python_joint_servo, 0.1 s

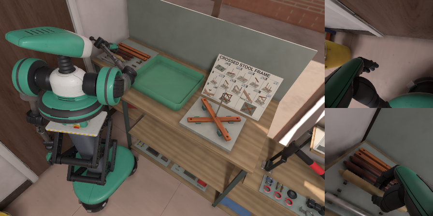R joints 68 5 -55 74 4 -91 74, 658 -14 928, 21 -1 -98, 87 -45 19, 15, tips 15 31 124, 23 62 125, 5 62 125, -10 40 61, -21 40 55. L joints -8 10 5 23 12 -20 97, -5 334 321, 5 -47 -88, 40 -80 45, 96, tips 15 12 123, 21 -106 124, 4 -106 125, -13 -107 122, -28 -104 102. Torso joints 232. Base. Camera -653 -503 1829, 66 3 -75, 11 -99 6
right.servo_j([1.178, 0.079, -0.959, 1.291, 0.069, -1.593, 1.291])
right.gripper.move(0.015)
right.move_thumb(0.015, 0.031, 0.124)
right.move_index(0.023, 0.062, 0.125)
right.move_middle(0.005, 0.062, 0.125)
right.move_ring(-0.010, 0.040, 0.061)
right.move_little(-0.021, 0.040, 0.055)
left.servo_j([-0.139, 0.173, 0.083, 0.405, 0.212, -0.343, 1.690])
left.gripper.move(0.096)
left.move_thumb(0.015, 0.012, 0.123)
left.move_index(0.021, -0.106, 0.124)
left.move_middle(0.004, -0.106, 0.125)
left.move_ring(-0.013, -0.107, 0.122)
left.move_little(-0.028, -0.104, 0.102)
torso.move(0.232)
base.move(0.000, 0.000, 0.000)

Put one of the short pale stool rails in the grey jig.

right.servo_j([1.196, 0.192, -0.974, 1.425, 0.088, -1.659, 1.164])
right.gripper.move(0.001)
right.move_thumb(0.019, 0.065, 0.108)
right.move_index(0.021, 0.044, 0.118)
right.move_middle(0.005, 0.045, 0.117)
right.move_ring(-0.010, 0.041, 0.058)
right.move_little(-0.021, 0.040, 0.053)
left.servo_j([-0.142, 0.172, 0.083, 0.412, 0.208, -0.346, 1.694])
